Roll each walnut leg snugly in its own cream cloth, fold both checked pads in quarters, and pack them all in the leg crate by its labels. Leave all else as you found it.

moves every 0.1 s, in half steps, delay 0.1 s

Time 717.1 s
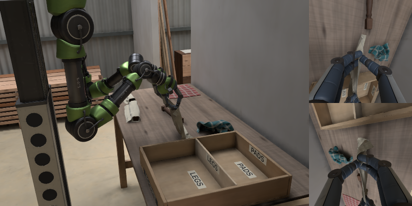C521 R518621551535593508409536477000t500496644i512502644m488502645e423615497 L508621590534594510590465527000t500505646i512496647m488496647e403615605

R448544485502500496500 L447544487
R450544486 L447544487502500496500
R450544486500500496500 L449544488
R450544486 L449546488500500496500
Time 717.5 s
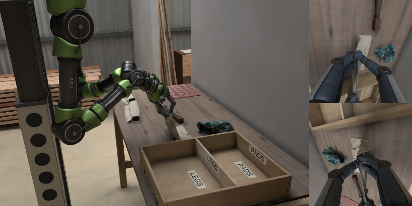C521 R510628548536593509410537477000t500496644i512502644m488502645e413614489 L499628588536593511589463527000t500505646i512496647m488496647e392615609

R450546486502500496500 L449546488
R450546486502500496500 L449546488
R450546486 L451546489501500498500
R451546487 L451546489501500498500
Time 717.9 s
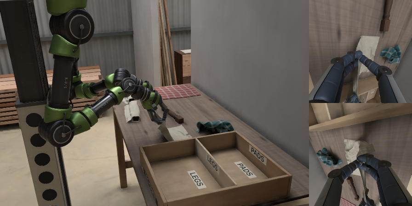C521 R502636546538592510411539478000t500496644i512502644m488502645e405611479 L491636586537592511588461527000t500505646i512496647m488496647e383614614

R451546487501500498500 L451546489501500498500
R451548487 L451548489501500498500
R451548487501500498500 L451548489501500498500
R453546487501500498500 L453546487
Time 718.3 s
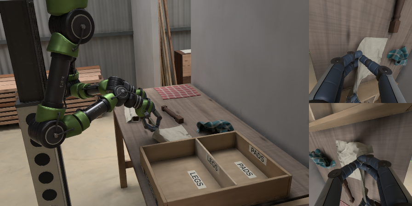C521 R494644544539591510411540478000t500496644i512502644m488502645e401607470 L483644584538592512587460527000t500505646i512496647m488496647e377612620

R458542487500500496500 L455542488501500498500
R461538489 L461538490
R469532492 L466532493501500498500
R475524492 L474524494
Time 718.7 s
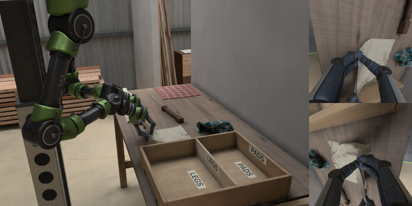C521 R487651542541591510412542478000t500496644i512502644m488502645e401604462 L476651582540591512587459527000t500505646i512496647m488496647e374610626

R483518495 L481518494
R488510497
hold
hold
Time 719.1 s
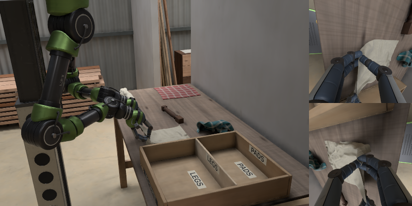C521 R484654542541591510412542478000t500496644i512502644m488502645e402602458 L473654581540591512587458527000t500505646i512496647m488496647e374610629

hold
L499500502
hold
hold
R502500501
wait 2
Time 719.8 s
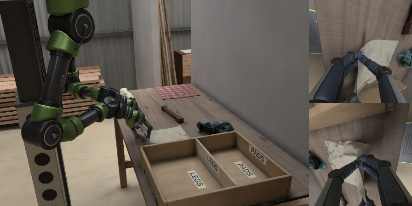C521 R484654542541591510412542478000t500496644i512502644m488502645e402602458 L473654581540591512587458527000t500505646i512496647m488496647e374610629

hold
L497500503t500488494i500510495m500510495
L496500505t500484492i500513494m500513494
L495500507i500514493
L496500509t500484491m500514493
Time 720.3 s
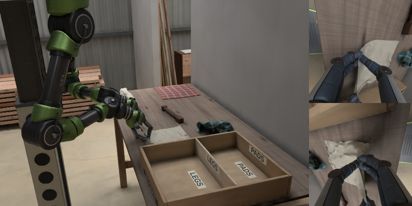C521 R484654542541591510412542478000t500496644i512502644m488502645e402602458 L473654581540591512587458527000t500505646i512496647m488496647e374610630

hold
hold
L497500503
hold
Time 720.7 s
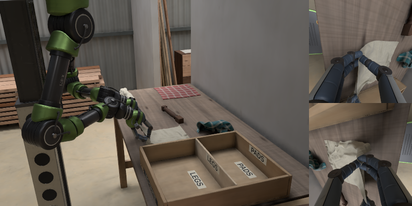C521 R484654542541591510412542478000t500496644i512502644m488502645e402602458 L473654582540591512587458527000t500505646i512496647m488496647e373609630

hold
R499500497t500519488i500487493m500485492
Rt500514493i500491496m500489495
R498502495t500510496i500495498m500493497
Rt500507497i500497499m500495498
Rt500505498i500498499m500496498
Ri500499500m500497499
Rt500503499
Ri500499500m500498499
Rt500502499i500499500
hold
Ri500500499m500498500
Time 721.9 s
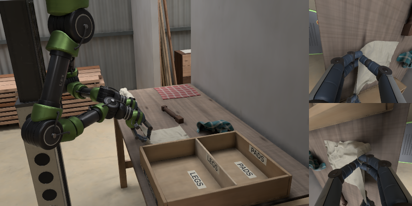C521 R484654542541591510412542478000t500495645i512504645m488503646e402602458 L472654582540591512587458527000t500505646i512496647m488496647e373609630

Rt500502499i500501500 L498500504
R500500496m500499500 L498500506
R500502494 L497502507
R501502492i500499500 L496502509
R502502490 L496502509
R501502487 L495500511
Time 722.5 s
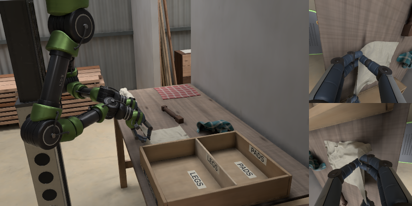C521 R484654541541591511412542478000t500494645i512505646m488503646e402602458 L472654583540591512587458527000t500505646i512496647m488496647e372609630

R502502486t500502499 L495500511
R502502486 L495500513
R501502487 L495500513
R502502486 L494502515
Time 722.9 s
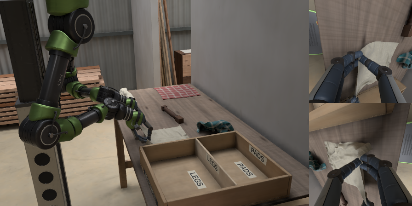C521 R484655540541591511412542478000t500493645i512506646m488505647e400601458 L472654584540591512587458527000t500504645i512497647m488496647e371609631

R500502489 L495500513
R502502490
L495500507
hold
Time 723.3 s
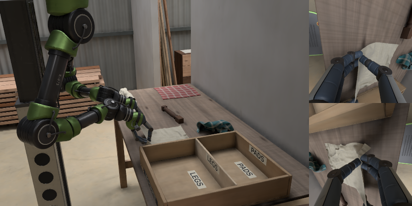C521 R484655539541591510412542478000t500493645i512506646m488506647e399601458 L471655585540591512587458527000t500504645i512496647m488496647e370608631

R500500496
L498500504
hold
hold
hold
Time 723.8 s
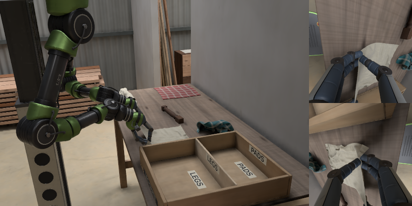C521 R484655538541591510412542478000t500493645i512506647m488506647e398601458 L471655586540591512587458527000t500504645i512496647m488496647e369608631

R494504498t500507497i500496498m500494497 L496504500
R491508496t500511495i500492496m500490495 L490508498
R486514497t500515493i500489495m500487494 L484514498
R482518497499500502500 L480518496
R480522496t500514493 L478522495
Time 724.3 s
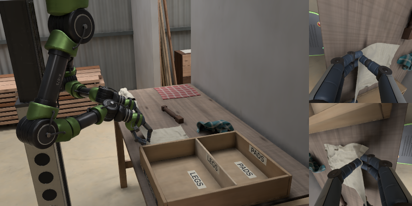C521 R483656538541591510412542478000t500494645i512505646m488505647e399600457 L470656585540591512587458527000t500504645i512496647m488496647e370608632

R478522495498500504500 L478524495
R478522495500500506500 L478526495
R478522495 L478524495
R481520494498500506500 L482522497
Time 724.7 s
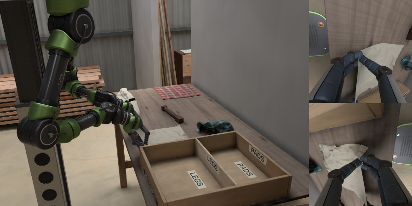C521 R480659537539591510411541477000t500494645i512505646m488505647e401600454 L467660585540591512587458527000t500504645i512496647m488496647e370607635

R485516494498500504500 L484518496
R491510496
hold
hold
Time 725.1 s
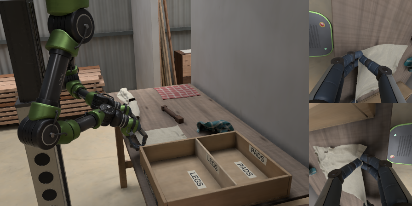C521 R477662537537592509410538477000t500494645i512505646m488505647e402599453 L464663584540591512587458527000t500504645i512496647m488496647e371607637

R500500500
L499500502
hold
Lt500488494i500510495m500510495
Lt500503498i500495498m500496498
Lt500520500i500479500m500480500
Lt500521501i500474500m500475500
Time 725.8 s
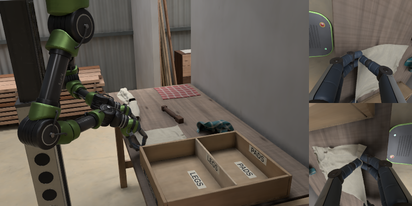C521 R477663537537592509410538477000t500494645i512505646m488505647e402599453 L464663584540591512587458527000t500506644i512494646m488494646e371607637

Lt500523501i500478501m500478501
Lt500513500i500489500m500488500
Lt500506500m500496500
hold
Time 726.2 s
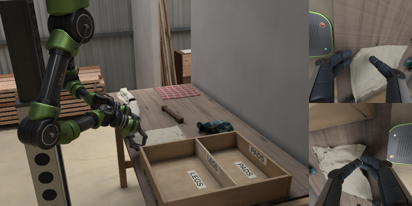C521 R477663537537592509410538477000t500494645i512505646m488505647e402599453 L464663584540591512587458527043t500531645i512471647m488470647e371606637

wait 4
L497500503
L494500509
L491498518
L489496526
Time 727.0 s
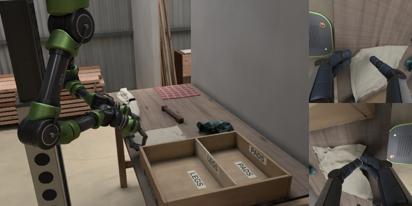C521 R477663537537592509410538477000t500495645i512505646m488505647e402599453 L463663585540591512587458527044t500531646i512470647m488470647e371606638

L490490535
L493484543499500502500
L501474550498498504500
L507466557498496506500
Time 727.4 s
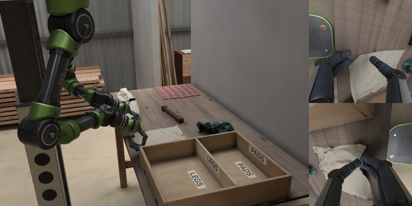C521 R477663537537592509410538477000t500495645i512505646m488505647e402599453 L462661591539591512587459527044t500531646i512470647m488470647e366604639

L517464559497496507500
L530466558496496509500
L546468556497496512500
L559472552497496512500
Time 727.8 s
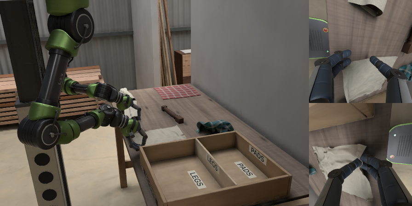C521 R477663537537592509410538477000t500495645i512505646m488505647e402599453 L465656600534593511588464530044t500531646i512470647m488470647e356602631

L565476552496496509500
L567482553496496509500
L564488556497496507500
L562492555497496507500
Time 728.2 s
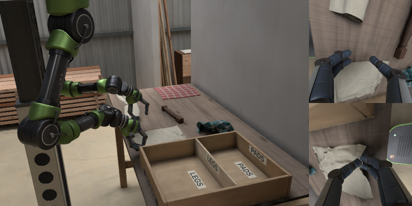C521 R477663536537592509410538477000t500495645i512505646m488505647e402599453 L476652609528596510590471533044t500531646i512470647m488470647e358607615

L560496555497496507500
L560498555497496507500
L560498555498496510500
L560498555498496510500
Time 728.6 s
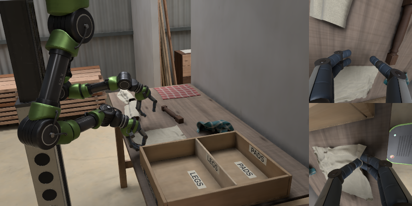C521 R477663537537592509410538477000t500495645i512505646m488505647e402599453 L486652618523597508590476535044t500531646i512470647m488470647e370611607

L560496555497496507500
L561498553497496507500
L561498553497496507500
L561500551497498507500
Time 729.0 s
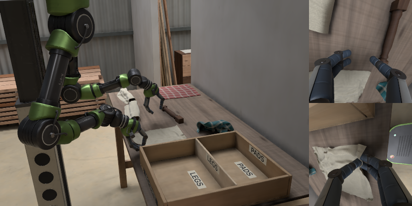C521 R477663537537592509410538477000t500495645i512505646m488505647e402599453 L496652627518598507591481538044t500531646i512470647m488470647e384615605

L561504551497498507500
L562508549497498507500
L559512546
L554512542498500506500
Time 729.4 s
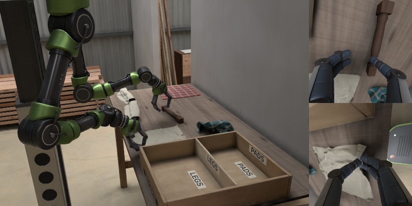C521 R477663537537592509410538477000t500495645i512505646m488505647e402599453 L507653635513599505591486539044t500531646i512470647m488470647e399616607

L546512536
L537512530498500504500
L530510523
L523508518
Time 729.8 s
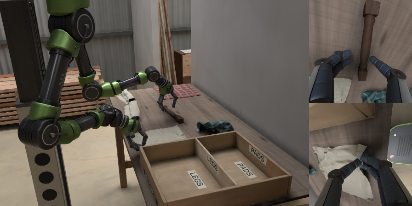C521 R477663537537592509410538477000t500495645i512505646m488505647e402599453 L514655641510599504591489539044t500531646i512470647m488470647e409615610

L514504512
L506502507500500500500
hold
hold
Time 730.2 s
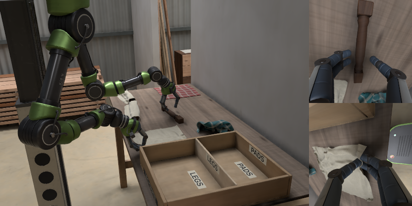C521 R477663537537593509410538477000t500495645i512505646m488505647e402599453 L517656643510599504591489539044t500531646i512470647m488470647e413614611

L498498499
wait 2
L498504499
L500510500
L501518498
L503522499500498500500
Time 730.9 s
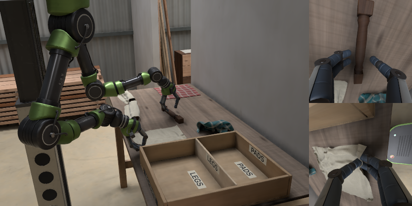C521 R477663537537592509410538477000t500495645i512505646m488505647e402599453 L517657643510599504591490539044t500531646i512470647m488470647e413614611

L503526499
L503528499
L503528497499500502500
L502528496
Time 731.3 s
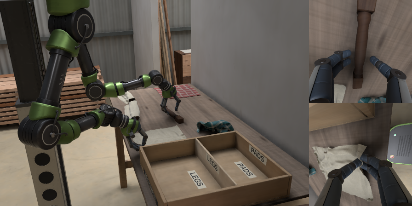C521 R477663537537592509410538477000t500495645i512505646m488505647e402599453 L518662643510599504591490540044t500531646i512470647m488470647e413614611

L502524496499500502500
L501518498499500502500
L500510500
hold
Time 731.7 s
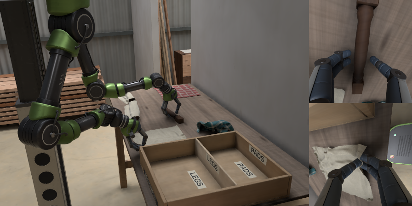C521 R477663537537592509410538477000t500495645i512505646m488505647e402599453 L519666642508600503591491540044t500531646i512470647m488470647e414614611

hold
hold
Lt500496500i500504500m500505500
Lt500495500i500505500m500506500
Lt500495500i500505500m500506500
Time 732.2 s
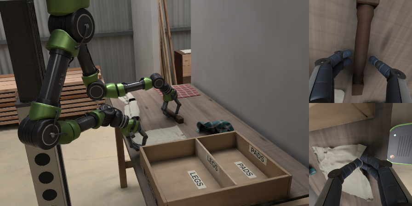C521 R477663537537592509410538477000t500495645i512505646m488505647e402599453 L519666643508600503591491540040t500529646i512472647m488472647e415614611

Lt500495500i500505500m500506500
Lt500495500i500505500m500506500
Lt500495500i500505500m500506500
Lt500498500i500505500m500500499
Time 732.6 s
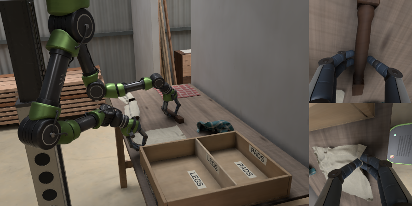C521 R477663537537592509410538477000t500495645i512505646m488505647e402599453 L519666642508600503591492540028t500523646i512478647m488479647e415614611

Lt500500499i500505500m500499499
Lt500494498i500504499m500506498
Lt500487496i500507497m500511497
Lt500483494i500510496m500514496
Li500511496
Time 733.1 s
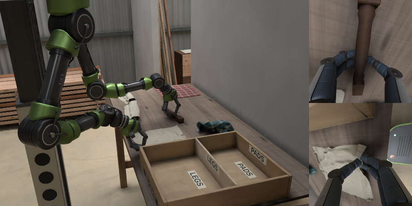C521 R477663537537592509410538477000t500495645i512505646m488505647e402599453 L519666643508600503591492540025t500522645i512480647m488480646e415614611

hold
hold
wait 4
L497492497
L495484496
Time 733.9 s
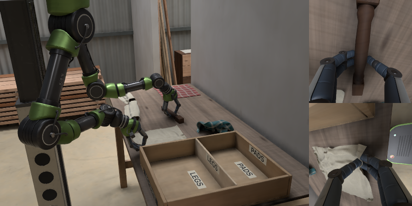C521 R477663537537593509410538477000t500495645i512505646m488505647e402599453 L519666643508600503591492540024t500521645i512480647m488480646e415614611

L495476491
L494472489
L491472479
L488474471500502500500
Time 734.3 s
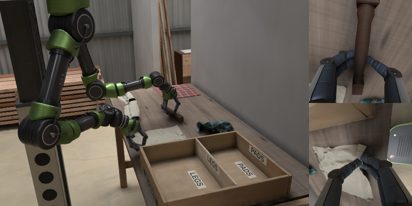C521 R477663537537592509410538477000t500495645i512505646m488505647e402599453 L518663641508600503591491540024t500521645i512480647m488480646e414614611

L486478455500504500500
L483480441500504500500
L479484429500504500500
L479486420500504500500
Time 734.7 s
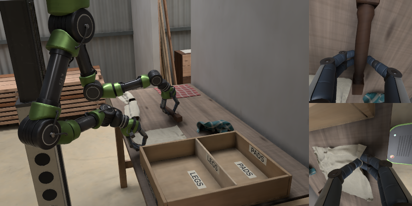C521 R477663537537593509410538477000t500495645i512505646m488505647e402599453 L516659633508600503592491539024t500521645i512480647m488480646e411615609

L478490417500504500500
L478490417500504500500
L477494419500504500500
L476496421498504499500
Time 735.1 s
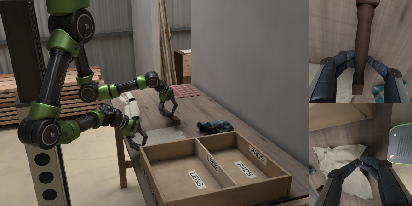C521 R477663537537593509410538477000t500495645i512505646m488505647e402599453 L512658620508600504593491536024t500521645i512480647m488480646e407615607

L477498424498504499500
L476498426499506502500t500486496m500514496
L476498427499506502500
L476498427
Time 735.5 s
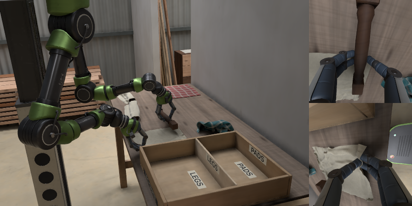C521 R477663537537592509410538477000t500495645i512505646m488505647e402599453 L509658607508600503594491534024t500521645i512480646m488480647e403615606

L476500427498504499500
L474500427498504499500
L474500427500506500500
L474498427
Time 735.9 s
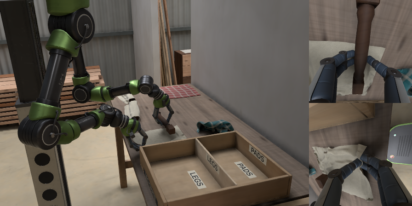C521 R477663537537592509410538477000t500495645i512505646m488505647e402599453 L505658594508600503595491531024t500521645i512480646m488480647e400616606

L474498427500504500500
L474500427498504499500
L472500430498506499500
L473502433
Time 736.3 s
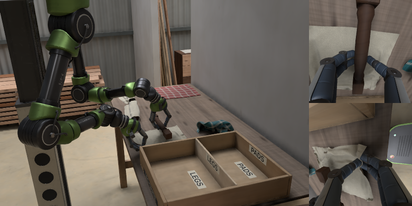C521 R477663537537592509410538477000t500495645i512505646m488505647e402599453 L501658582508600503595491529024t500521645i512480646m488480647e399616606

L475508440500506500500
L475514445
L478516454500504500500
L481516462497504501500
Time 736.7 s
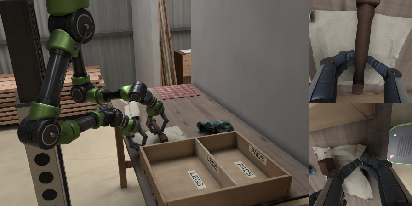C521 R477663536537592509410538477000t500495645i512505646m488505647e402599453 L497660572509600503596491526024t500521645i512480646m488480647e399616606

L485514472
L489510480
L494506489500502500500
hold
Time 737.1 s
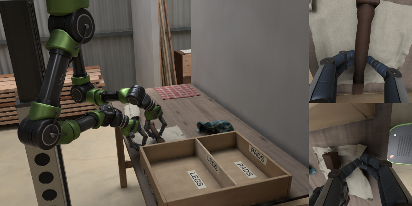C521 R477663536537592509410538477000t500495645i512505646m488505647e402599453 L495662567508600502597492525024t500521645i512480646m488480647e399616605

hold
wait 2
L497500501
L497504501
L497508501t500486495m500514494
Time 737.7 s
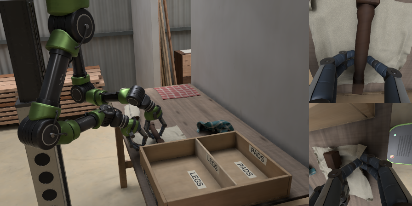C521 R477663536537592509410538477000t500495645i512505646m488505647e402599453 L494663567508600502597492524024t500521645i512480646m488480647e399616605

L498510499
L498510499
L498510499
L500508500
